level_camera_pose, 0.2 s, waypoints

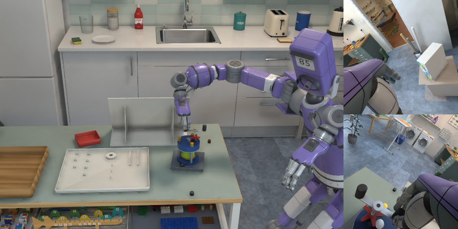R 83 957 1694, 6 100 -3, 10 -3 -99, 10, tips 16 34 124, 23 58 125, 6 60 125, -10 43 56. L 413 772 1051, 0 100 0, 83 0 56, 96, tips 15 12 123, 21 -106 124, 4 -106 125, -13 -107 122. Base. Camera 1169, 1 47 88, 100 -2 0
R521739673506600497510497401010t500500500i500500500m500500500r500500500 L603693513500600500583500556096t500500500i500500500m500500500r500500500 B500500500

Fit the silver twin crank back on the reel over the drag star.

R521741674507600497510497401000t502524491i498489496m499488494
